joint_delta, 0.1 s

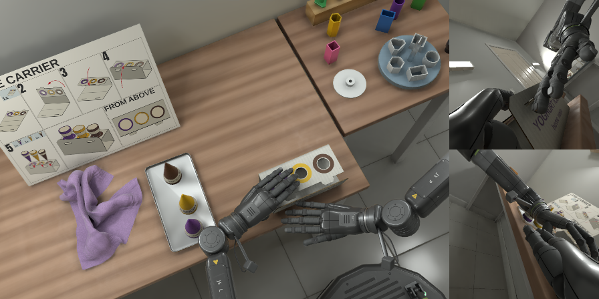R joints 83 13 -112 114 10 -43 80, 353 155 829, 17 30 -94, 46 82 35, 29, tips 56 104 74, 27 144 97, 4 153 102, -17 145 98, -40 124 85. L joints 27 49 -31 82 -33 62 77, 475 198 866, 27 -76 -59, -7 59 -80, 80, tips 15 -9 126, 20 -100 124, 4 -110 125, -14 -116 119, -31 -110 98. Torso joints 263. Base. Camera 191 401 2067, 36 -9 -93, -41 -91 -7

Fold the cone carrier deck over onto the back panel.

R495499501507497490501500t500500500i500500500m500500500r500500500l498499500 L497496499496497499495514t500515498i500502500m500500500r500500500l500500501 B500500500
